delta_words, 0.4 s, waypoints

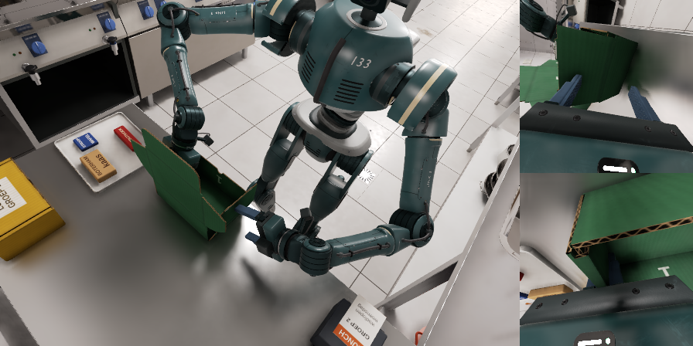R -161 777 539, -25 91 -32, 75 -2 -66, 9. L 55 702 367, -67 47 57, 36 88 -31, 85. Base. Camera 806, 10 79 60, 99 -13 0

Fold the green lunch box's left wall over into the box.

R right 0 tipaway 0 close 8 L left 42 up 16 away 36 close 29 B500500500
